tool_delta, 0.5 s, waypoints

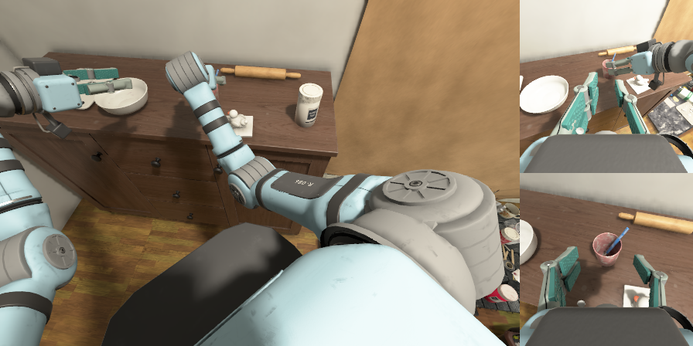R -160 378 572, -11 61 79, 99 0 14, 88. L -303 280 427, 45 40 80, 88 -5 -47, 28. Camera 496, 0 82 57, 100 0 0

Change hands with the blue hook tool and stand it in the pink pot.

R508500472499500501500 L500500500500500500500
